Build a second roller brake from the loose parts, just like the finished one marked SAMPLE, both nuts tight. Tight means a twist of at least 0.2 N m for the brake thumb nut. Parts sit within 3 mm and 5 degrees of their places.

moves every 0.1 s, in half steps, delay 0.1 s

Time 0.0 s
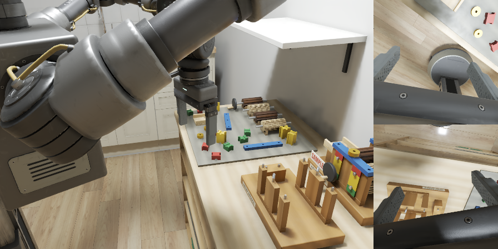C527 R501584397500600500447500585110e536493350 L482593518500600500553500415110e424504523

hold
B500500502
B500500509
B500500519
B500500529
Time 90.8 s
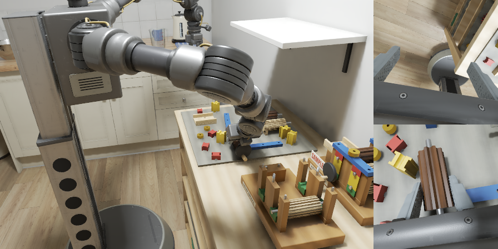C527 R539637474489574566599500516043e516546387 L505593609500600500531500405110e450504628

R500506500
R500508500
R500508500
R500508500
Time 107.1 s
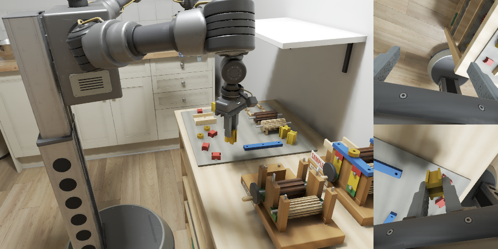C527 R531615447500600500430500429023e518523392 L505593609500600500531500405110e450504628

R561452392498528499500
R564454394498526499500e459474453
R568456395499526502500e469472469
R571460397498528499500e479478483
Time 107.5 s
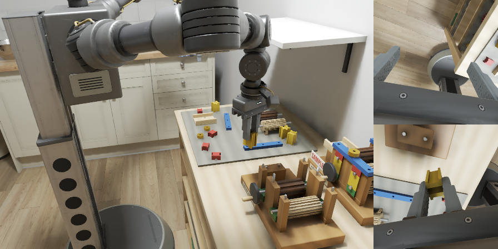C527 R543606425500600501418500443023e508519378 L505593609500600500531500405110e450504628

R576466397498530499500
R580476397498528499500
R587484398498528499500
R586492400498528499500
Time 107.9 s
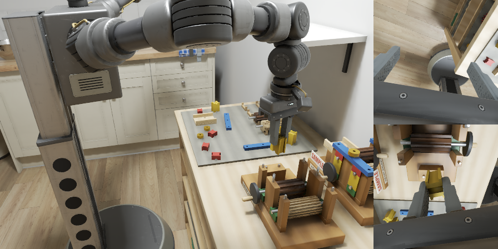C527 R559598402499600501407500462023e507516377 L505593609500600500531500405110e450504628

R585498406496528498500
R573510420496524498500
R558522442496518498500
R535534466498510499500
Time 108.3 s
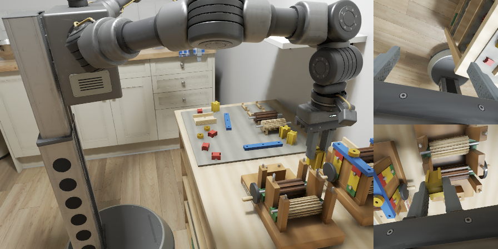C527 R574599385500600501402500480023e515520388 L505593609500600500531500405110e450504628

R515540487
R503534499
R500520500
hold
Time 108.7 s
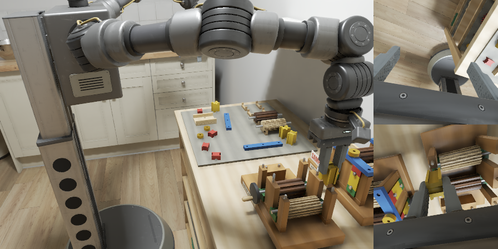C527 R577605382500600500402500483023e517524390 L505593609500600500531500405110e450504628

hold
hold
hold
hold
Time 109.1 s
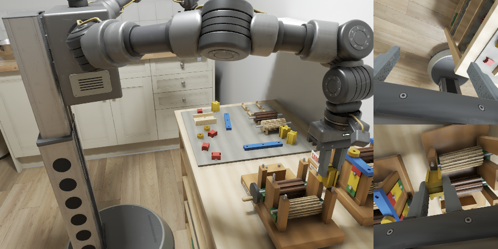C527 R577606382500600500402500482023e517524390 L505593609500600500531500405110e450504628

R499502502
R499504502499500502500
R500506500
R500506500
R498508499
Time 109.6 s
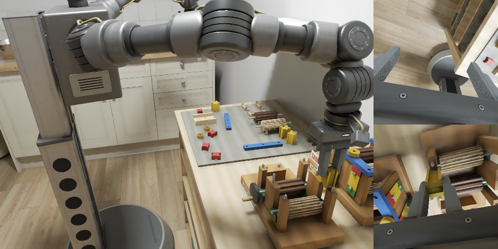C527 R577607382499600500402499482023e518525391 L505593609500600500531500405110e450504628

R498508499
R498508499
R500506500
hold
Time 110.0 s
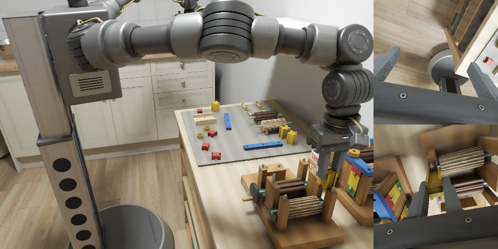C527 R577609382499600500402499482023e518526391 L505593609500600500531500405110e450504628

hold
R500500500
hold
hold
R500512500
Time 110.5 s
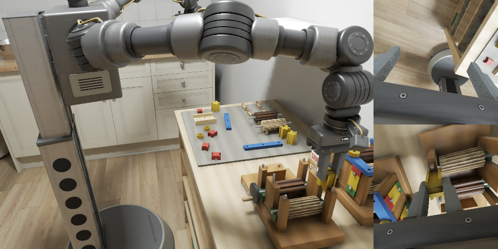C527 R577609382499600500402499482023e518526391 L505593609500600500531500405110e450504628

R499528502
R500542500
R500546500
R500544500
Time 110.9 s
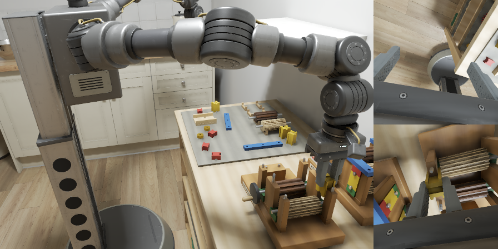C527 R577615382499600500402499482023e518529391 L505593609500600500531500405110e450504628

R500538500
R500528500
R500518500500500500510
R499508502500500500508
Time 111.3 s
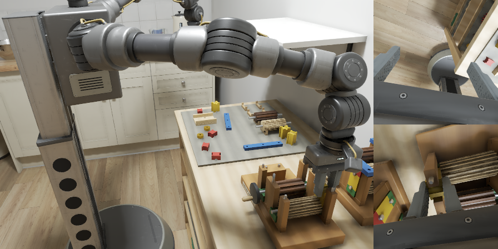C527 R577622382499600500402499482023e519534391 L505593609500600500531500405110e450504628

hold
R500500500
hold
hold
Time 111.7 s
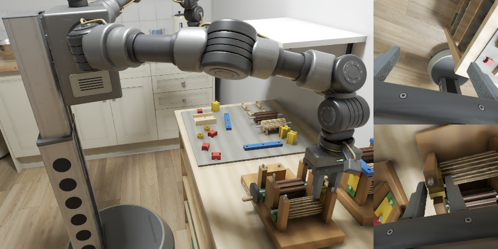C527 R577622382499600500402499482031e519534391 L505593609500600500531500405110e450504628

hold
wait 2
R500478500
R500456500
R498428504
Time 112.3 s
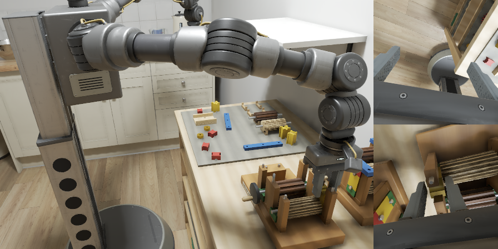C527 R578620382499600500402499482031e519534391 L505593609500600500531500405110e450504628

R493418510500502500509
R479426543509512500500
R463448578520524501500
R452470606527532500500e456486436
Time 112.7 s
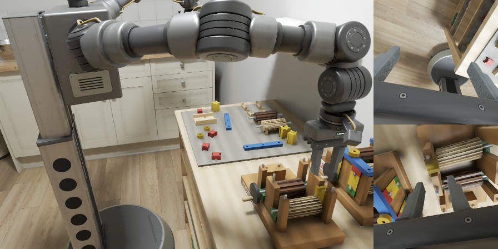C527 R575606387500600503401500487040e516525388 L505593609500600500531500405110e450504628

R449486620530534502500e453496437
R448500631533536501500e459512444
R454506636534538499500e464528451
R463516636533538496500
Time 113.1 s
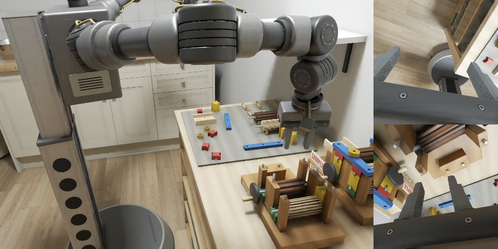C527 R566604411503597523401501511040e508524376 L505593609500600500531500405110e450504628

R475524635532538494500
R489534633533536492500
R506540635532536489500
R525542629530536488500
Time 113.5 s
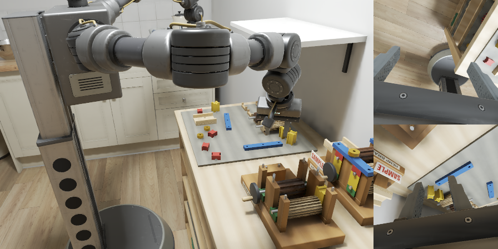C527 R562608437516590540407501536040e504532371 L505593609500600500531500405110e450504628

R544542623530536486500
R566544614529536483500e538550548
R582544599527536482500e541550556
R585546576524532483500
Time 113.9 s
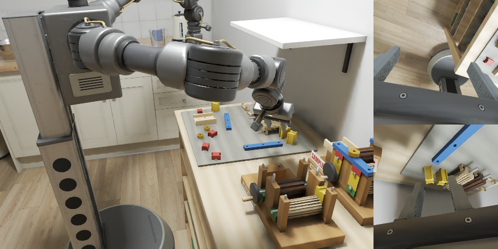C527 R572617460535580549418501557040e510541377 L505593609500600500531500405110e450504628

R577548556521526486500
R549548531512518490500
R522546513
R504532502
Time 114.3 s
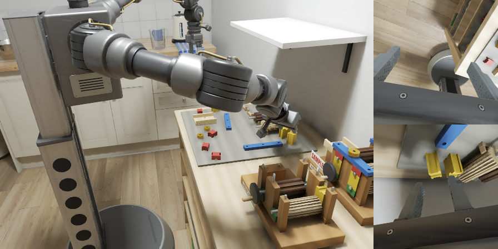C527 R585625470549571551428500569040e516551387 L505593609500600500531500405110e450504628

hold
hold
hold
R505512507
R513524513
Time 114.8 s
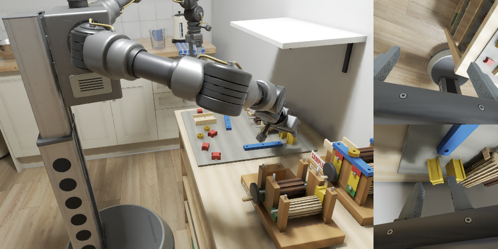C527 R585628470549571551428500569040e516553388 L505593609500600500531500405110e450504628

R517530520500498500500
R519530521
R517526520
R515522514
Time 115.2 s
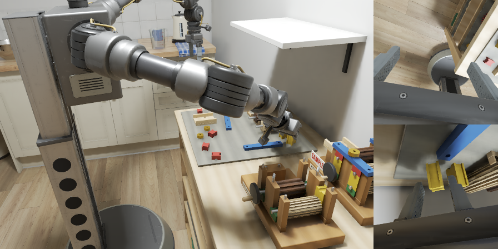C527 R588633473549571551427500569040e518557393 L505593609500600500531500405110e450504628

R509514509
hold
hold
R500498500500500500460
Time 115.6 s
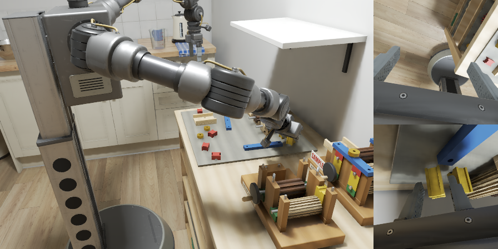C527 R590637475549571551427500569040e520559397 L505593609500600500531500405110e450504628

hold
hold
hold
hold
hold
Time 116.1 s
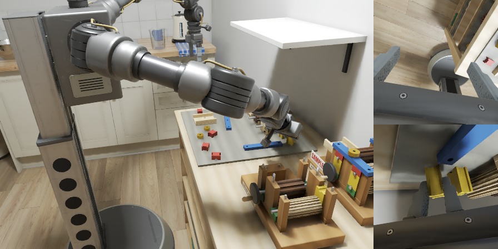C527 R590637475549571551427500569023e520559397 L505593609500600500531500405110e450504628

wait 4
R500480500e500482496
R498456499e501470489
R491432500e500456482
R474426503500496500500
R436444506500488500500
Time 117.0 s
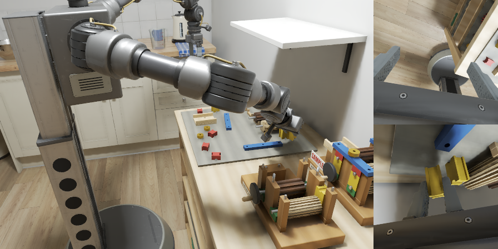C527 R589628475549571551427500569023e519552393 L505593609500600500531500405110e450504628

R399476510500480500500
R374508511500474500500
R369522511502474501500e470510456
R367528512502474501500e472512462
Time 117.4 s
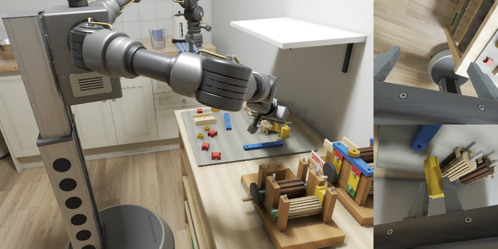C527 R569623477542571557419501559023e514551384 L505593609500600500531500405110e450504628

R367530512499474502500e476512468
R376530512499474502500e478518473
R390532510500476500500e482520482
R428538505
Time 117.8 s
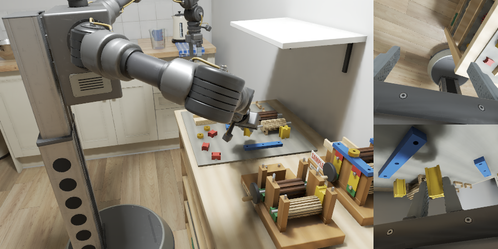C527 R544629479531571563410500544023e510554379 L505593609500600500531500405110e450504628

R466540501500494500500
R492526503
hold
hold
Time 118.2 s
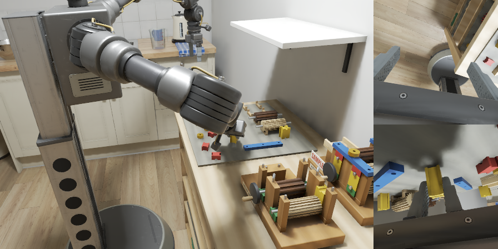C527 R538635480528571565408501540023e509558379 L505593609500600500531500405110e450504628

hold
hold
R501504498
R501508498
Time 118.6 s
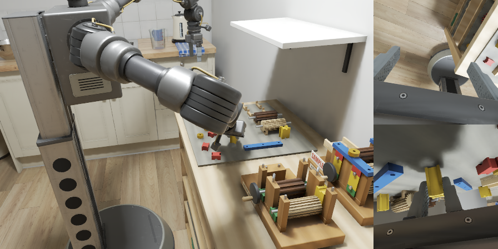C527 R537635480528571564408501540023e509558379 L505593609500600500531500405110e450504628

R500508500
R500508500
R500508500
R500500500
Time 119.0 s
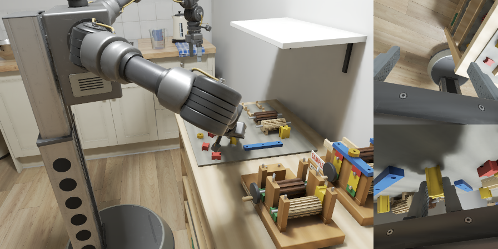C527 R538637480528571565408501540023e509558379 L505593609500600500531500405110e450504628

hold
hold
hold
hold
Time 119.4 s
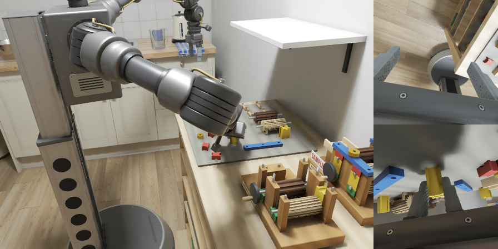C527 R538637480528571565408500540023e509558379 L505593609500600500531500405110e450504628

hold
R500500500500500500517
hold
hold
hold
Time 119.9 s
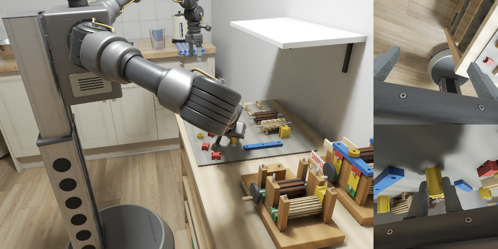C527 R538637480528571565408500540023e509558379 L505593609500600500531500405110e450504628

hold
hold
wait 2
R499498502482500509500
R498498504464500518500
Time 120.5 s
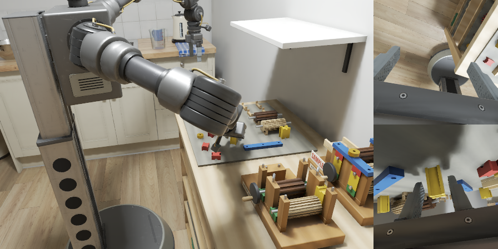C527 R538637480528571564408501540040e509558379 L505593609500600500531500405110e450504628

R502494505451500522500
R503496504443500525500
R504494502438500525500
R502494501437500527500e563432661
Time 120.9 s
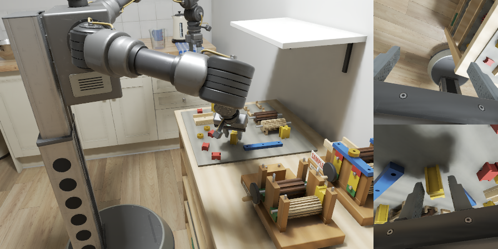C527 R537636480517589542408499540040e520549394 L505593609500600500531500405110e450504628

R501494498443500525500
R501494498450502520500
R500496500468502511500
hold
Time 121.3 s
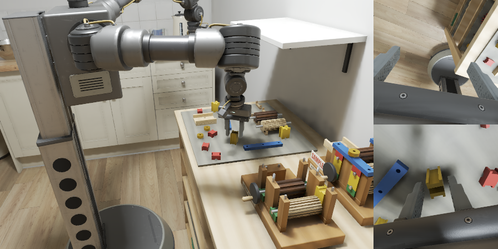C527 R538635480502600506408499540040e529539422 L505593609500600500531500405110e450504628

R499500497496500503500
hold
hold
hold
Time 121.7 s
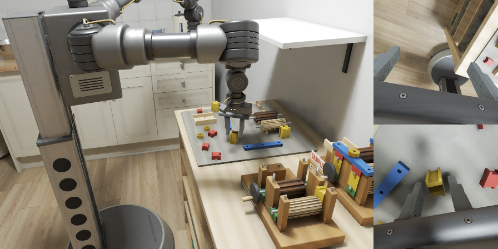C527 R538635480500600500409499540040e530538427 L505593609500600500531500405110e450504628

R501504503500500500497
R502508501
R500508500500500500461
hold
